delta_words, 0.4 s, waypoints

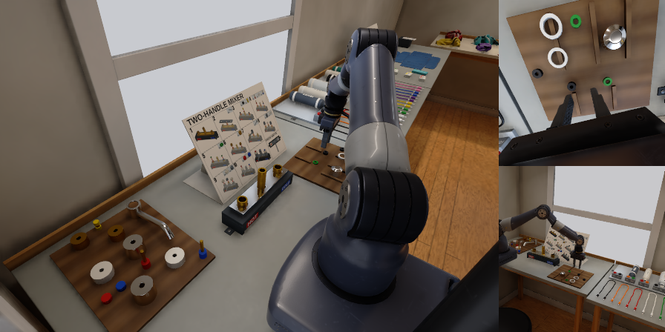R 323 577 920, 0 100 0, -50 0 -87, 35. Base. Camera 655, 2 61 79, 100 -3 0

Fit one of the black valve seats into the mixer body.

R right 18 down 30 away 18 cw 6 B500500500
